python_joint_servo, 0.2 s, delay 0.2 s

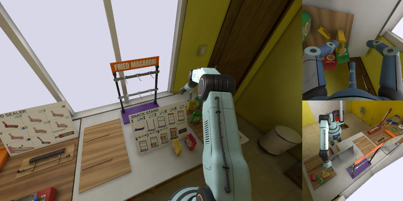R joints 30 52 60 1 44 -11, 635 -376 986, 28 -19 -94, 90 -30 33, 78, tips 0 -47 147, 41 23 147, -41 23 146. Torso joints 318. Base. Camera 47 180 1578, 70 -26 -66, -35 -94 0
arm.servo_j([0.525, 0.916, 1.050, 0.017, 0.760, -0.193])
arm.gripper.move(0.078)
arm.move_thumb(0.000, -0.047, 0.147)
arm.move_index(0.041, 0.023, 0.147)
arm.move_middle(-0.041, 0.023, 0.146)
torso.move(0.318)
base.move(0.000, 0.000, 0.000)

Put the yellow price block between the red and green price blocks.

arm.servo_j([0.579, 0.915, 1.048, -0.053, 0.819, -0.768])
arm.move_index(0.041, 0.023, 0.146)
